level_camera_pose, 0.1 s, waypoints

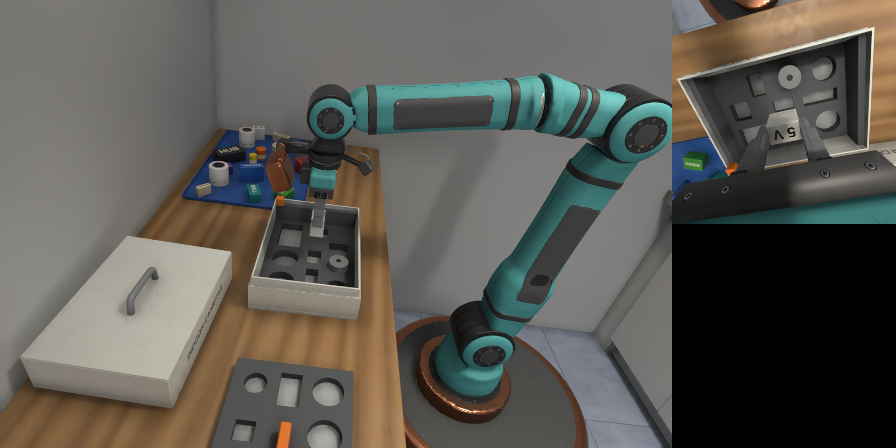R 21 481 747, 0 100 0, -4 0 -100, 41. Base. Camera 1442, 7 55 83, 99 -12 0
R505620437500600500496500400041 B500500500

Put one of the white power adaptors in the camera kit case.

R505624437500600500495500400035
